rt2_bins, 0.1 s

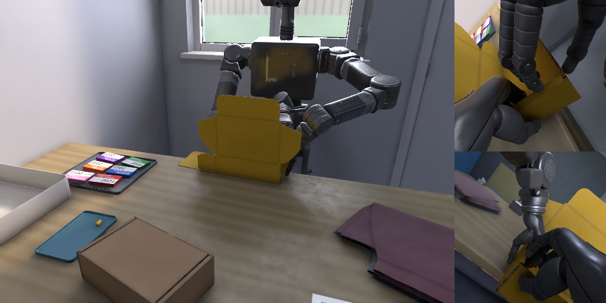R 438 72 874, 53 8 -85, 84 12 53, 30, tips 15 26 124, 21 74 126, 4 69 125, -12 65 122, -28 67 109. L 516 77 817, 1 4 -100, 2 100 4, 6, tips 15 -33 124, 20 -53 125, 4 -57 124, -12 -56 121, -27 -56 109. Base. Camera 1519 174 1321, -88 -26 -40, -28 96 0

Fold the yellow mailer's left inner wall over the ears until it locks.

0 123 120 134 126 132 138 151 128 124 129 128 132 128 128 131 129 128 132 128 128 132 128 128 128 129 128 128 128 238 128 130 128 128 126 128 128 127 128 128 127 128 128 127 128 128 128 128
